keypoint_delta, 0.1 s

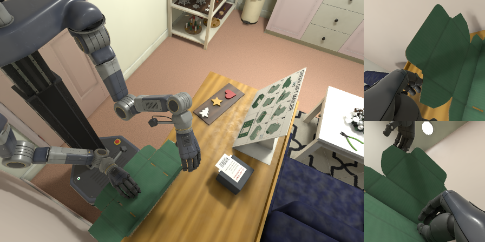R -160 912 227, 65 49 -58, 36 -87 -33, 2, tips 15 40 124, 21 57 125, 4 56 125, -12 58 122, -28 60 109. L 33 761 311, 2 100 -4, -27 5 96, 62, tips 15 -8 124, 21 -84 126, 4 -86 126, -12 -86 122, -28 -88 109. Base. Camera 933, 3 84 54, 100 -3 0

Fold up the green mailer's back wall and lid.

R500508500487527511509478492t502471503i500500500m500500500r500500500l500500500 L476497523509498500482501503t500500500i500503500m500501500r500500500 B500500500
